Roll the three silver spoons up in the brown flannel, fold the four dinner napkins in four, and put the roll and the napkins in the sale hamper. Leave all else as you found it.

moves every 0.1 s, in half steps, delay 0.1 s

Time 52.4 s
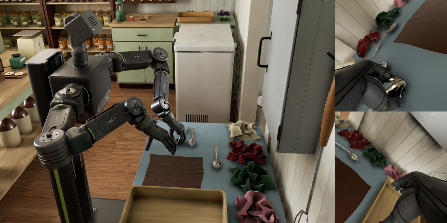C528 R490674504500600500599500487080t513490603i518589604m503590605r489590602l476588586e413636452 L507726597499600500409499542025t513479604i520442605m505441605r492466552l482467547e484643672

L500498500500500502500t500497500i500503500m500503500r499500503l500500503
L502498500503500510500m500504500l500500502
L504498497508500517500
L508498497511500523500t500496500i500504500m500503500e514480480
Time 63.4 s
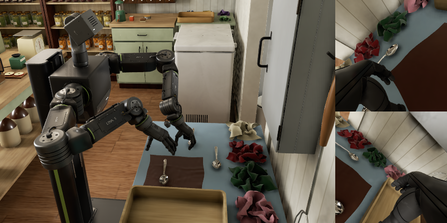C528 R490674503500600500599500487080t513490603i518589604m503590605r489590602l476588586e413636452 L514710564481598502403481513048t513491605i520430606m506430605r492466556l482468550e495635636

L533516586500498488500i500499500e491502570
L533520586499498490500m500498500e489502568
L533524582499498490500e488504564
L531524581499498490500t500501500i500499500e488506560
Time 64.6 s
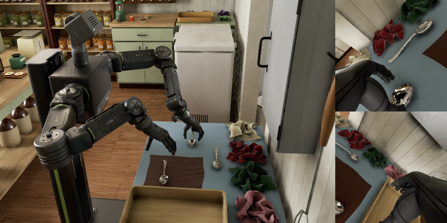C528 R490674503500600500599500487080t513490603i518589604m503590605r489590602l476588586e413636452 L526719592493600500401493511054t513494605i520428606m506427605r492466556l482468550e490638660

hold
L498504502
L498508500t500496500i500501500m499502500r500500499
L498514500500500498500t500499500m500501500r499500500
L498518500t500496500m500502500
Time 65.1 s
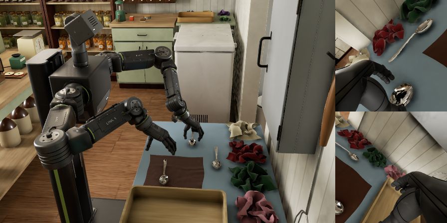C528 R490674503500600500599500487080t513490603i518589604m503590605r489590602l476588586e413636452 L526719592493600500401493511052t513492605i520428606m505428605r492466555l482468550e490638660

L498522500499498496500t500491499i500504499m500505499r500500498l500499499
L498524502t500500499i500502500m500501500r501500500l500499500
L498526502501500496500t500502500
L498524502m500499500r500500501l500500501
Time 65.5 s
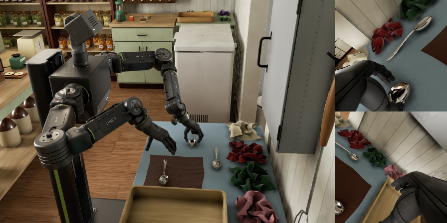C528 R490674503500600500599500487080t513490603i518589604m503590605r489590602l476588586e413636452 L526723592495600500401495511045t513488604i520431605m505431605r492466555l482467549e490640660

L496520501
L498514500500500498500
L498508502
L498504502
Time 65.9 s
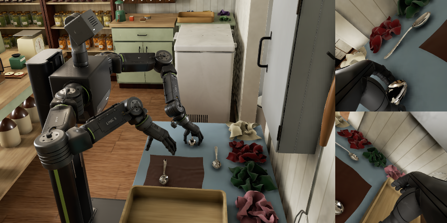C528 R490674503500600500599500487080t513490603i518589604m503590605r489590602l476588586e413636452 L526726592496600501401496511048t513491605i520430606m505431605r492466555l482467550e490643659

hold
hold
Lt500497500i500502500m500503500
Lt500491500i500508500m500508500
Lt500488500i500511500m500511500
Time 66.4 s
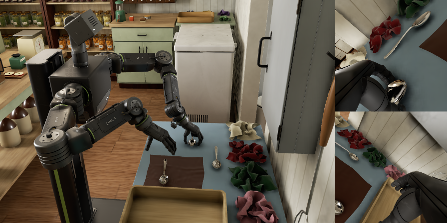C528 R490674503500600500599500487080t513490603i518589604m503590605r489590602l476588586e413636452 L526726592497600501401496511046t513490605i520431606m505432605r492466555l482467550e490643659

Lt500496500i500505500m500501500
Lt500496499i500501499m500501499r500500499l500500499
Lt501493498i500501499m500502499r500500497l501500498
Lt501489498i500505499m500507499
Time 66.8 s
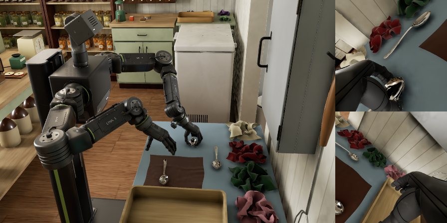C528 R490674503500600500599500487080t513490603i518589604m503590605r489590602l476588586e413636452 L526726592496600501401496511033t513483604i520438605m505437605r492466555l482467550e490643659

Ll501500498
Lm500505499r500500498l500500498
Li499503500m500503500r500500498
Lt499501500i500502500m500501500r500500498l500500498
